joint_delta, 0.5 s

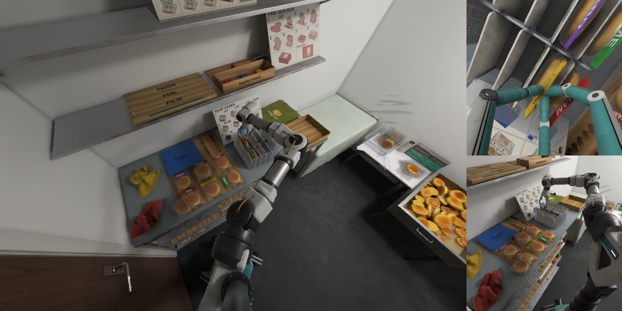R joints 66 114 -78 90 98 -74 -73, 212 -823 137, 6 -6 -100, 66 75 0, 4, tips 0 -8 200, 5 5 199, -8 6 199. Torso joints 391. Base. Head -68 56. Camera 15 -80 1053, 21 -51 -84, -93 -37 0

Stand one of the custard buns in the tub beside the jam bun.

R500500497501500503500497t500503499i501498500m501499499 B500500500 E501500
